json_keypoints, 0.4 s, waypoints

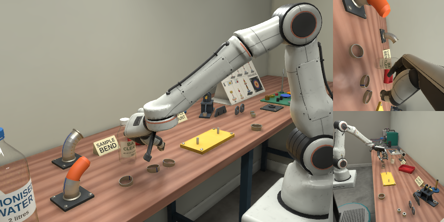R 551 173 95, 21 -68 -70, 97 21 9, 33, tips 21 29 176, 21 105 178, 9 62 105, -14 57 93, -30 56 85. Base. Camera -172 864 525, 65 -70 -29, -74 -67 -4
{"arm": {"points": [525.4, 254.9, 178.9, 525.4, 167.1, 92.8, 576.9, 178.4, 97.6], "thumb": [21.1, 28.9, 176.2], "index": [21.4, 104.6, 177.8], "middle": [8.5, 61.5, 105.2], "ring": [-13.9, 56.9, 93.5], "little": [-30.1, 55.9, 84.6]}, "base": [0.0, 0.0, 0.000]}

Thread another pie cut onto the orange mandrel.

{"arm": {"points": [518.0, 213.2, 118.2, 498.8, 115.9, 45.6, 551.6, 120.0, 45.5], "thumb": [21.2, 28.7, 176.2], "index": [21.3, 103.6, 177.7], "middle": [8.3, 62.2, 104.9], "ring": [-14.0, 57.2, 93.6], "little": [-30.4, 56.1, 84.1]}, "base": [0.0, -0.2, 0.000]}
